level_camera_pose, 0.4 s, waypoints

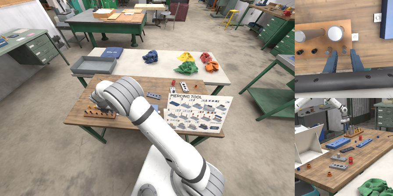R -299 680 401, 2 99 13, 100 0 -9, 28. Base. Camera 766, 0 78 62, 100 0 0
R425670350502599513600500491028 B500500500

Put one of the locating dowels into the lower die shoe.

R425676350
